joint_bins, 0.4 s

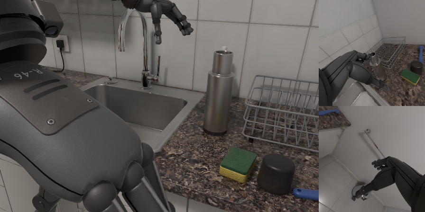R joints -36 49 -7 99 -78 30 96, 523 79 262, 0 0 -100, 100 0 0, 81, tips 13 -10 103, 18 89 104, 3 90 105, -11 90 102. L joints -65 -30 -107 116 32 -17 -40, 374 581 313, 50 -9 -86, -45 -87 -18, 81, tips 13 10 103, 18 -89 104, 3 -89 105, -11 -90 102. Torso joints 339. Camera 602 -11 405, -37 83 -41, 91 41 1

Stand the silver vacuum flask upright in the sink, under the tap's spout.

128 128 128 128 128 128 127 255 128 128 128 128 128 128 128 128 128 128 128 128 95 107 110 95 160 101 134 255 128 128 128 128 128 128 128 128 128 128 128 128 128
